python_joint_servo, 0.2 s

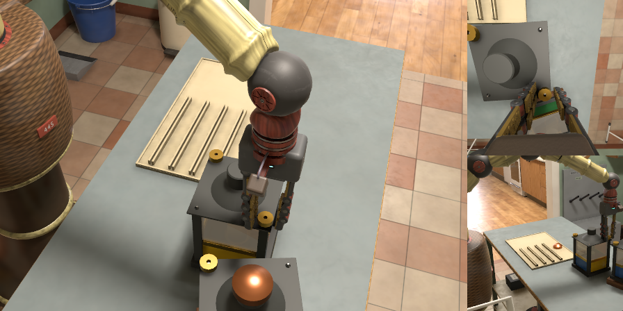R joints 6 47 17 56 0 59 -109, 794 -81 196, 0 0 -100, 98 21 0, 36. Torso joints 326. Base. Camera 977 -569 881, -31 62 -72, 88 47 2
arm.servo_j([0.110, 0.818, 0.298, 0.983, 0.005, 1.033, -1.895])
arm.gripper.move(0.036)
torso.move(0.326)
base.move(0.000, 0.000, 0.000)

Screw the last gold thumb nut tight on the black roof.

arm.servo_j([0.111, 0.814, 0.303, 0.986, 0.007, 1.022, -2.378])
